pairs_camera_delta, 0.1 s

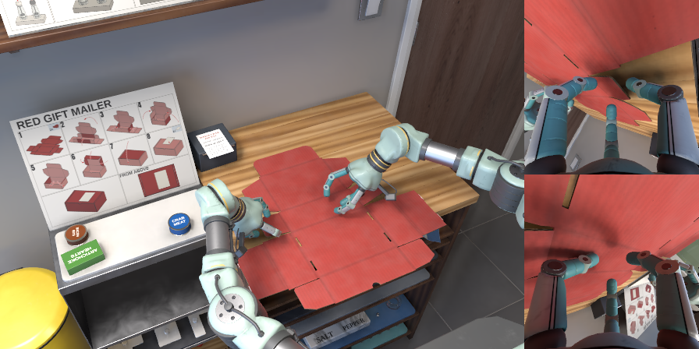R 205 73 1293, -57 66 49, -72 -11 -69, 47, tips 0 -30 145, 28 17 146, -28 17 147. L 9 134 1231, 47 33 82, -79 58 22, 49, tips 0 32 146, 28 -17 147, -28 -17 147. Base. Camera 981, -1 -72 -69

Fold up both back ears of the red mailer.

R: position x=-1 y=+3 z=+2 rotation rx=-0.2 ry=-0.2 rz=+0.0 grip=+5 thumb thumb_x=+0 thumb_y=-7 thumb_z=+2 index index_x=+0 index_y=+0 index_z=+0 middle middle_x=+0 middle_y=+0 middle_z=+0 | L: position x=+10 y=-3 z=+4 rotation rx=+0.0 ry=+0.1 rz=+0.0 grip=+1 thumb thumb_x=+0 thumb_y=+0 thumb_z=+1 index index_x=+0 index_y=+0 index_z=+0 middle middle_x=+0 middle_y=+0 middle_z=+0 | base forward=+0 left=+0 turn_left=+0.0
